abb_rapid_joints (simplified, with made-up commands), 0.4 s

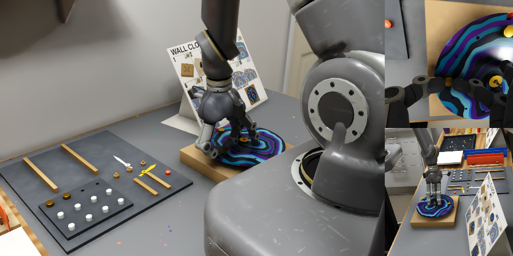R joints 4 32 -16 125 3 25 53, 469 -165 73, 1 -10 -99, 7 -99 10, 10, tips 0 -18 158, 30 95 176, 0 15 160, -30 96 176. Torso joints 797. Base. Camera -107 379 529, 71 -55 -44, -62 -79 -1
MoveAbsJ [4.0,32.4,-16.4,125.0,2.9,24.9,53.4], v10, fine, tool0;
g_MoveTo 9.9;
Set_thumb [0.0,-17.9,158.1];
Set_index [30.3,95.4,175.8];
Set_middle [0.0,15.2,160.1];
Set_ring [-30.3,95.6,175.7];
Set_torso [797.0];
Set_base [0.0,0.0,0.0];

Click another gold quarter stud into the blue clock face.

MoveAbsJ [5.1,32.4,-15.6,124.8,3.2,25.4,52.4], v20, fine, tool0;
g_MoveTo 12.3;
Set_thumb [0.0,-19.9,158.3];
Set_index [30.3,96.4,175.8];
Set_middle [0.0,17.2,160.4];
Set_ring [-30.3,96.6,175.7];
